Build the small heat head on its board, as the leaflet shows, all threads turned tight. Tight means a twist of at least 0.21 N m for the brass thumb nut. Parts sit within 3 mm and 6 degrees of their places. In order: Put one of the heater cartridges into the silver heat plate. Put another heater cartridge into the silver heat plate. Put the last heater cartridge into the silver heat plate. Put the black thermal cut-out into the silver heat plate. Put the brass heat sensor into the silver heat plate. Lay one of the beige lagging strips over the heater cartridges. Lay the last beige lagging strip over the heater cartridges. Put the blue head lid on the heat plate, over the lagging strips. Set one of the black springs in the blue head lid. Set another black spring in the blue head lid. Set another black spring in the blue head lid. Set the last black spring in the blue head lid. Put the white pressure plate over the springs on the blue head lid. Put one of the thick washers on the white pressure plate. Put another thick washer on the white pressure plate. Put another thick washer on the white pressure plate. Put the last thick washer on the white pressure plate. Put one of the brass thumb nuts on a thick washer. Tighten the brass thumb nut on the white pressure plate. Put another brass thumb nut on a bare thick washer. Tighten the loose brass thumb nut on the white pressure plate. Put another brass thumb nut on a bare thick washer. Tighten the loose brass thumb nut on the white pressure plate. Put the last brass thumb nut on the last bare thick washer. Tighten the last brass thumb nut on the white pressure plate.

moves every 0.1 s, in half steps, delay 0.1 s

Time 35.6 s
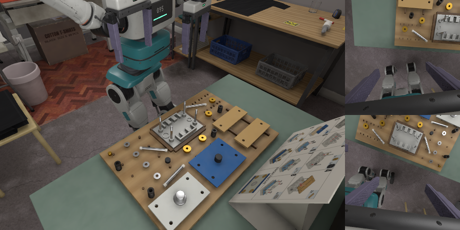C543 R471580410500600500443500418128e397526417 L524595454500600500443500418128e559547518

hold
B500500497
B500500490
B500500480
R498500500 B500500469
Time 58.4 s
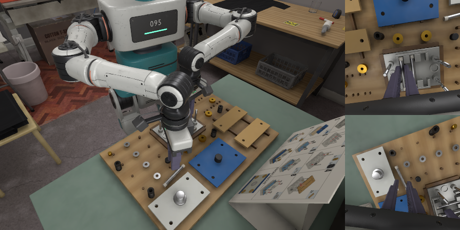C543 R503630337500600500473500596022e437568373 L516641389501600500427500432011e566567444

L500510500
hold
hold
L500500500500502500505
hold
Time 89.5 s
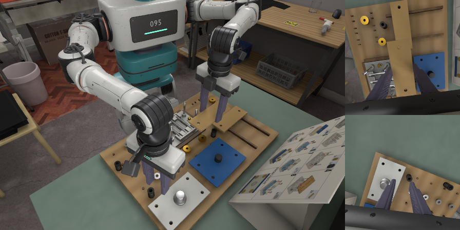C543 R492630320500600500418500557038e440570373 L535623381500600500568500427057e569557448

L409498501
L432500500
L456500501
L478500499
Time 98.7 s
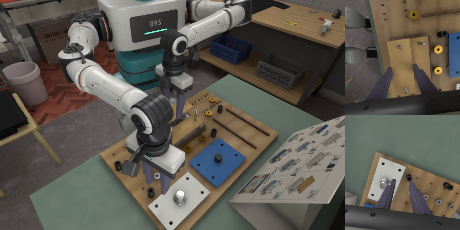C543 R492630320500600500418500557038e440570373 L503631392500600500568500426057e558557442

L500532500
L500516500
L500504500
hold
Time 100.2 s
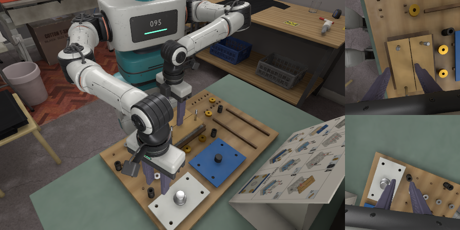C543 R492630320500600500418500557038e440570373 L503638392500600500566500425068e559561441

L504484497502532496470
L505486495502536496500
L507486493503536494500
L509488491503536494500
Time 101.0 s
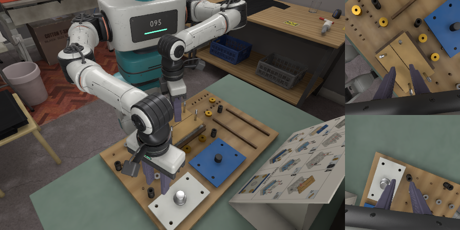C543 R492630320500600500418500557038e440570373 L506631389508600502523500403038e554559440

L519496478501536494500
L521498478501536494500
L521500476499536496500
L521502476499534496500
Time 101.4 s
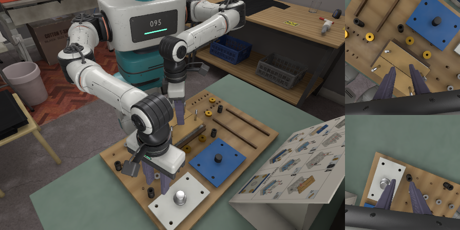C543 R492630320500600500418500557038e440570373 L511630383513599499491500400038e553559439

L521502476499534494500
L519502478499536494500
L521502476497536496500
L523502477497536496500
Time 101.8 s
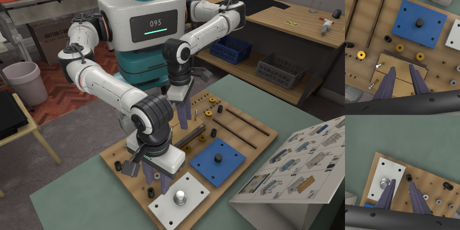C543 R492630320500600500418500557038e440570373 L515630378516599494465500406038e553560439

L521504476497536494500
L519504478497534496500
L521504478497534496500
L521504476497536496500
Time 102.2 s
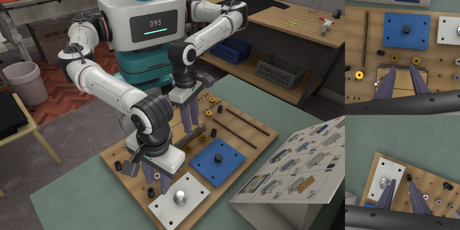C543 R492630320500600500418500557038e440570373 L519631374517598488443500418038e555560440

L526506471497532496500
L542510453498520498500
L560514435
L563516429
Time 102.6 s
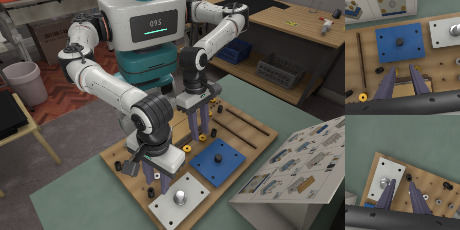C543 R492630320500600500418500557038e440570373 L526633366516597483426500432038e557562440

L558512435
L545508449
L529504465
L514500482
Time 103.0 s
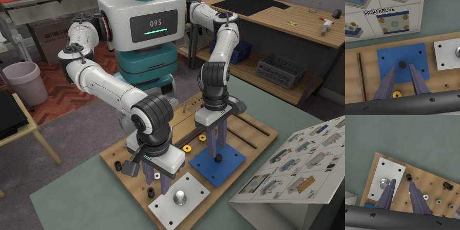C543 R492630320500600500418500557038e440570373 L539636352516597483426500433038e549568436

hold
L500500498
hold
L498502500
L498516500
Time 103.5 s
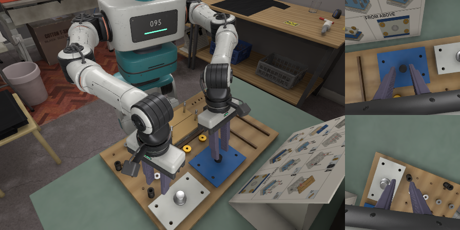C543 R492630320500600500418500557038e440570373 L541636350516597483426500433038e547569435

L498530502
L498532502
L500526500
L500516500
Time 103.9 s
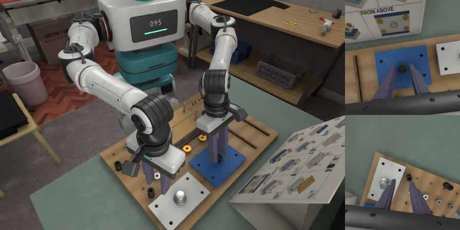C543 R492630320500600500418500557038e440570373 L540641351516597483426500433038e547572435

hold
hold
L500498500500500500462
hold
L500500500
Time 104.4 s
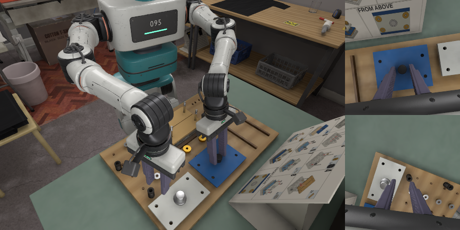C543 R492630320500600500418500557038e440570373 L540643350516597483426500433038e547573435

hold
hold
hold
L500498500
L500486500
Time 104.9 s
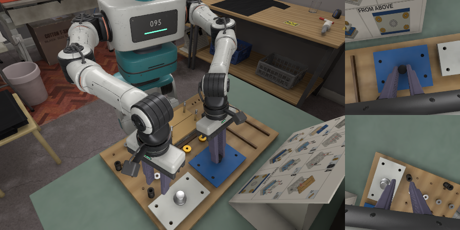C543 R492630320500600500418500557038e440570373 L540642350516597482426500432023e547573435

L500466502
L493442507
L484424518
L467424536
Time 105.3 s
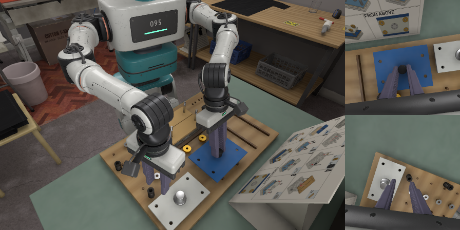C543 R492630320500600500418500557038e440570373 L539634352516597482426500433023e548569436

L453434553
L444452564e530454522
L439468569e524460521
L439484569e516470516
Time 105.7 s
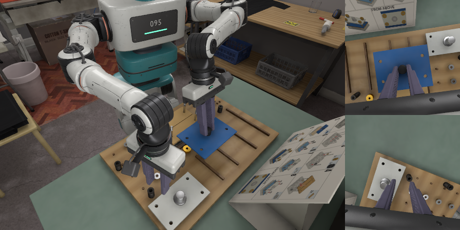C543 R492630320500600500418500557038e440570373 L528621364516597482426500433023e555558440

L444492564
L456496549
L472498533
L486500516
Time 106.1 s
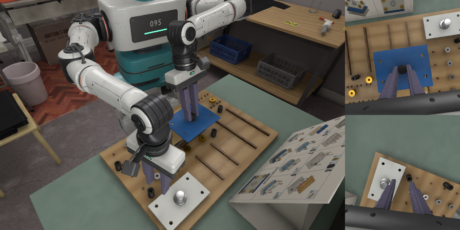C543 R492630320500600500418500557038e440570373 L518619376516597482426500433023e557553443

hold
L498500500
hold
hold
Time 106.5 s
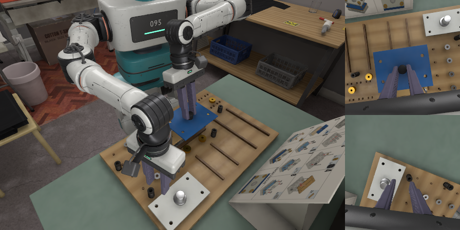C543 R492630320500600500418500557038e440570373 L516619377516597483426500433023e558552443

hold
L488500513
L476500527
L467498536
L465500540
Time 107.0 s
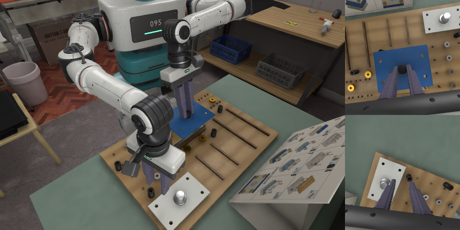C543 R492630320500600500418500557038e440570373 L515619379516597483426500433023e558552443

L472508533
L484514518
L493516507
L498514502
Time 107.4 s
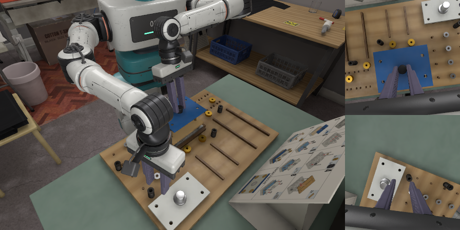C543 R492630320500600500418500557038e440570373 L508621387516597482426500433023e557551444

L500518500
L500528500
L500542500
L500550500
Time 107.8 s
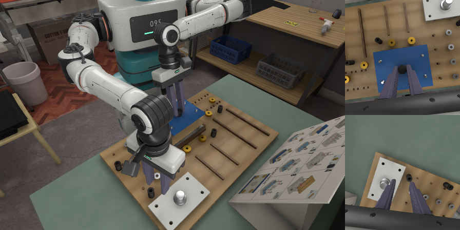C543 R492630320500600500418500557038e440570373 L508626387516597483426500432023e557553443

L500542500
L500528500
L500514502
hold
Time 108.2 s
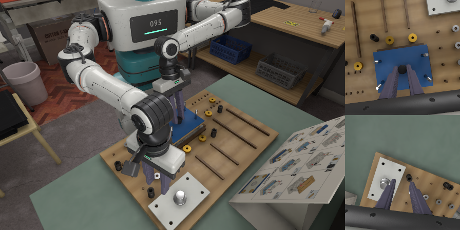C543 R492630320500600500418500557038e440570373 L508635387516597483426500432023e558558441

L500500500
hold
L500500500500500500511
hold
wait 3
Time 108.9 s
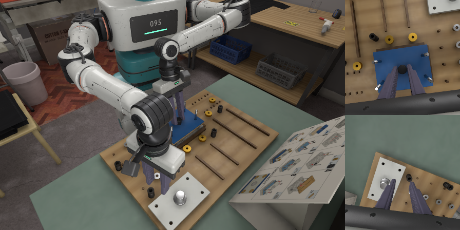C543 R492630320500600500418500557038e440570373 L508636387516597483426500433026e558558441

hold
L500498500
L500484500
L502466498
L512452498504500502500
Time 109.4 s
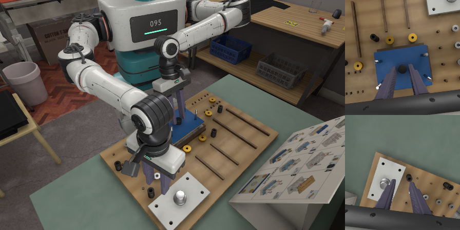C543 R492630320500600500418500557038e440570373 L508633387516597482426500433034e558558442

L527446495507500507500
L556452487509500509500
L581466482509500507500
L593490481509500507500
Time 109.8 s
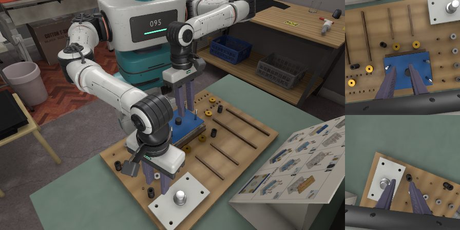C543 R492630320500600500418500557038e440570373 L517622385511599487426500433034e562554445

L595516482509500509500
L585540482509500509500
L566552484509500507500
L544548489509500507500
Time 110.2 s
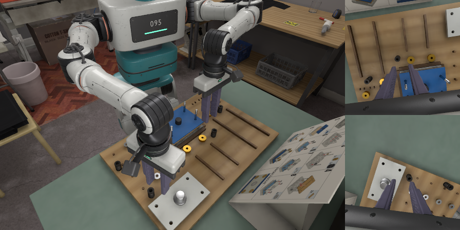C543 R492630320500600500418500557038e440570373 L536627381504600495426499433034e571560449

L523536495507500507500
L510518499
L502506500502500500500
hold
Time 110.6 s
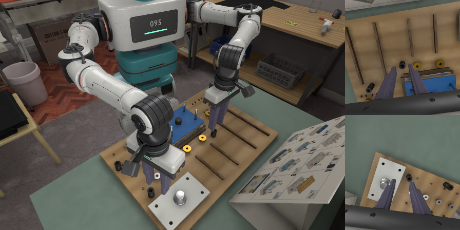C543 R492630320500600500418500557038e440570373 L541634380500600500426500433034e572565449

hold
L500510500
L500522500
L500534500
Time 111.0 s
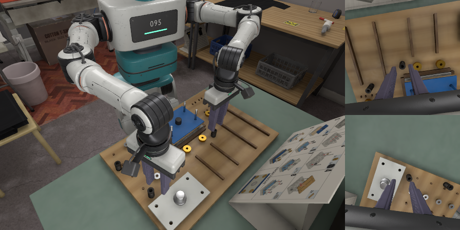C543 R492630320500600500418500557038e440570373 L541636380500600500426500433034e572566448

L500540500
L500534500
L500522500
L500512500
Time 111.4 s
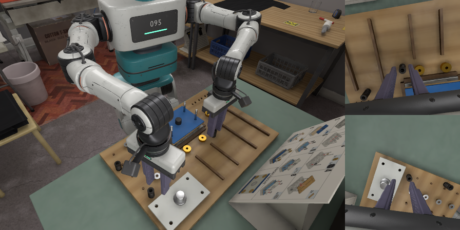C543 R492630320500600500418500557038e440570373 L541642380500600500426500433034e572570448

hold
hold
L500498500500500500481
hold
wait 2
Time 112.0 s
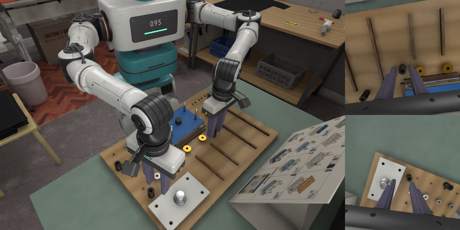C543 R492630320500600500418500557038e440570373 L541644380500600500426500433034e572570448

hold
hold
L500498500
L500486500
L498468500
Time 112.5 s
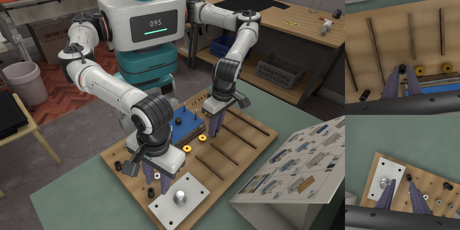C543 R492630320500600500418500557038e440570373 L541644380500600500426500433019e572570448

L494446503
L487430510
L471424521e497452508
L456428531
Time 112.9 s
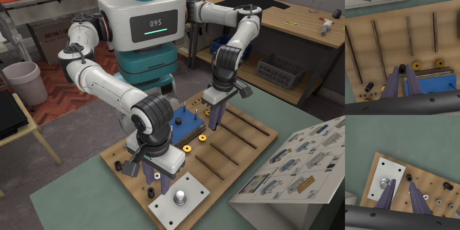C543 R492630320500600500418500557038e440570373 L539633381500600500426500433019e572565449

L447446540
L444464541
L456480533
L469492522
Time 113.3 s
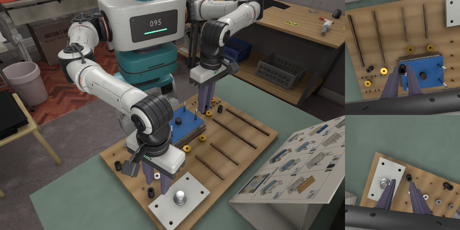C543 R492630320500600500418500557038e440570373 L529620388500600499426500433019e571556450

L482498512
hold
hold
hold
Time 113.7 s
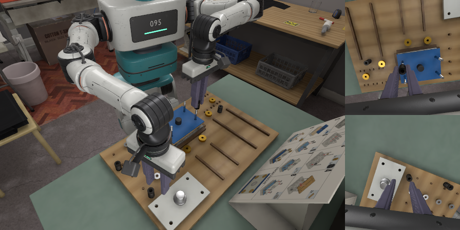C543 R492630320500600500418500557038e440570373 L524619392500600500426500433019e571556450

L500508500
L500514500
L500514500
L500512500
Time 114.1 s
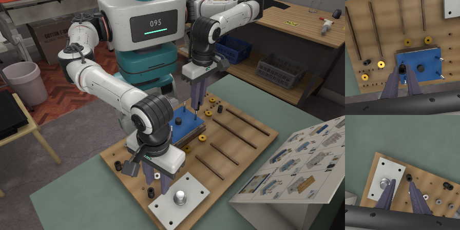C543 R492630320500600500418500557038e440570373 L524621392500600500426500433019e571556450

L500518500
L500528500
L500540500
L502546500
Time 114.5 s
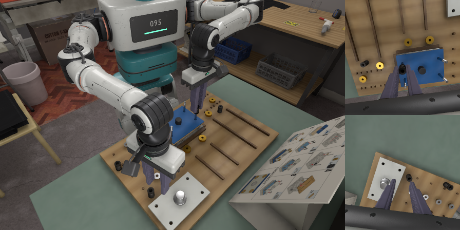C543 R492630320500600500418500557038e440569373 L524626392500600500426500433019e571558450

L500540500
L500528500
L500514500
hold
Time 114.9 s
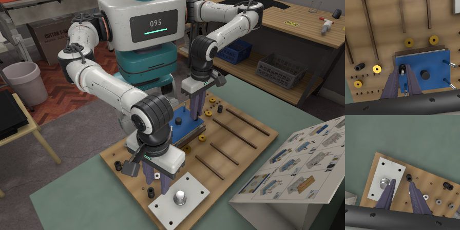C543 R492630320500600500418500557038e440569373 L524634392500600500426500433019e572563449

hold
L500500500500500500511
hold
hold
hold
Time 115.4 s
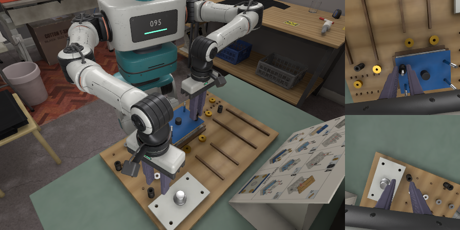C543 R492630320500600500418500557038e440570373 L524634392500600500426500433030e572563449

L500496500
L500482500
L500466500
L507454505
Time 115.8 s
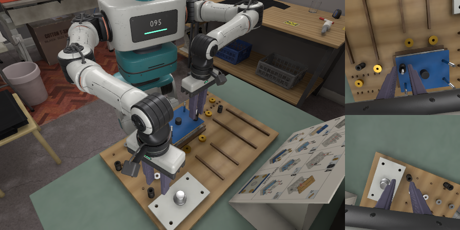C543 R492630320500600500418500557038e440570373 L524632392500600500426500433030e572562449

L520448515500500500504
L540462531
L561486546e550486553
L574510556e561502564
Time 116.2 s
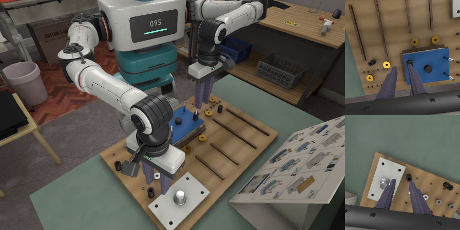C543 R492630320500600500418500557038e440570373 L531622397500600500426500433030e576558454

L577528560e562514570
L572540555e552520565
L563544548e543526558
L546538536
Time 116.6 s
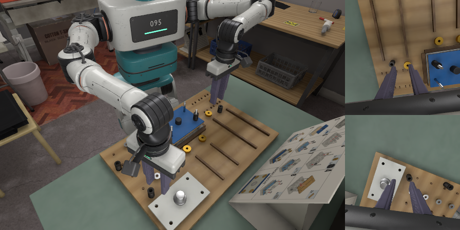C543 R492630320500600500418500557038e440570373 L547629409500600499426499433034e589560469

L530526522
L515514510
hold
hold
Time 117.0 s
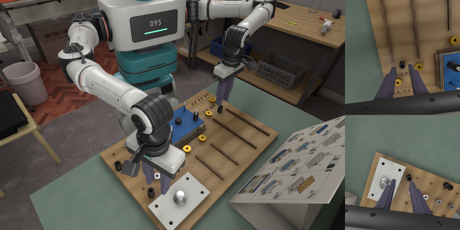C543 R492630320500600500418500557038e440569373 L553634413500600500426500433034e594564476

hold
L500512500
L500524500
L500534500
L500538500
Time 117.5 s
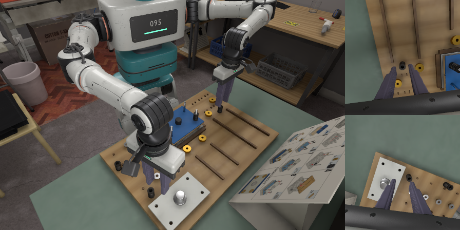C543 R492630320500600500418500557038e440569373 L553636413500600500426500433034e594565476

L500534500
L500524500
hold
L500502500
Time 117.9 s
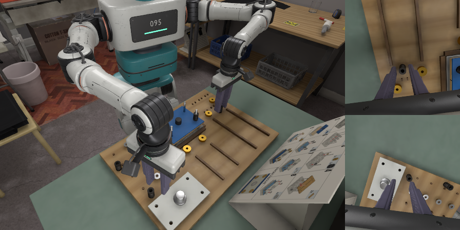C543 R492630320500600500418500557038e440569373 L553644413500600500426500433034e594568475

L500500500500500500481
hold
hold
hold
hold
